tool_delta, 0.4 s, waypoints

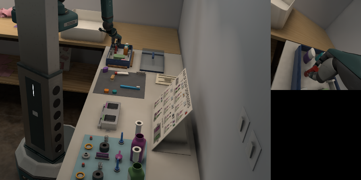R -56 959 2233, 0 100 0, 67 0 74, 7, tips 16 31 124, 16 60 126, 6 45 63. Base. Camera 1026, 5 51 86, 100 -10 0

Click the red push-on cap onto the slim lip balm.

R500500500500500500511t500492500i500509499m500498503
